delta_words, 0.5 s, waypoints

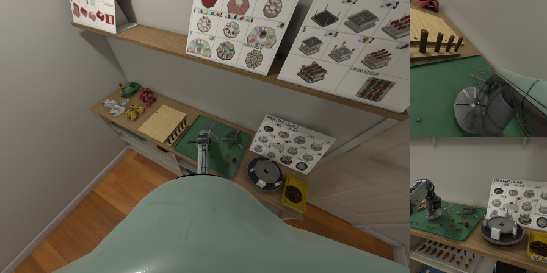R -13 898 548, 0 100 0, 14 0 99, 5, tips 22 38 129, 25 70 131, 8 54 76, -14 52 68. Base. Camera 1807, 0 83 56, 100 0 0

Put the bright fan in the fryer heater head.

R right 154 up 79 near 86 cw 6 close 5t501512494i502488494m500499501r500500500 B500500500
